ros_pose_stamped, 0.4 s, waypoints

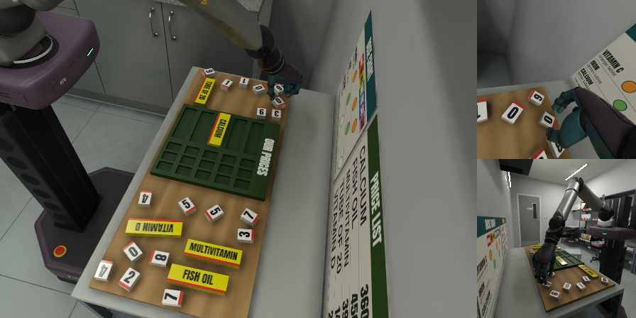R 645 236 56, -1 -1 -100, 76 65 -1, 37, tips 15 21 124, 24 72 125, 6 73 126, -10 40 66, -22 40 59. Base. Camera 642 -515 682, -8 61 -79, 97 22 7
pose: {position: {x: 0.6451, y: 0.2362, z: 0.0565}, orientation: {x: -0.419, y: -0.908, z: 0.004, w: 0.001}}
gripper: {position: 0.0366}
thumb: {thumb_x: 0.0151, thumb_y: 0.0211, thumb_z: 0.1239}
index: {index_x: 0.0237, index_y: 0.0725, index_z: 0.1252}
middle: {middle_x: 0.0064, middle_y: 0.0730, middle_z: 0.1256}
ring: {ring_x: -0.0102, ring_y: 0.0404, ring_z: 0.0662}
little: {little_x: -0.0216, little_y: 0.0395, little_z: 0.0593}
base: {forward: 0.0000, left: 0.0000, turn_left: 0.000}

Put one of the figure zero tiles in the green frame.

pose: {position: {x: 0.6465, y: 0.2369, z: 0.0351}, orientation: {x: -0.417, y: -0.909, z: 0.002, w: -0.001}}
thumb: {thumb_x: 0.0152, thumb_y: 0.0209, thumb_z: 0.1239}
index: {index_x: 0.0236, index_y: 0.0733, index_z: 0.1255}
middle: {middle_x: 0.0064, middle_y: 0.0736, middle_z: 0.1254}
ring: {ring_x: -0.0102, ring_y: 0.0405, ring_z: 0.0666}
little: {little_x: -0.0211, little_y: 0.0389, little_z: 0.0595}
base: {forward: -0.0001, left: -0.0001, turn_left: 0.000}
